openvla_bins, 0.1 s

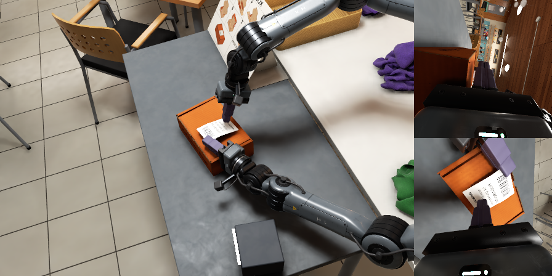R 61 -67 1226, -18 72 66, -96 0 -26, 0. L 3 10 1202, -69 -52 50, -12 -61 -79, 0. Base. Camera 1052, -11 -61 -79

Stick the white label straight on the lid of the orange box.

129 131 132 128 128 128 0 128 129 129 128 128 128 0 128 128 128
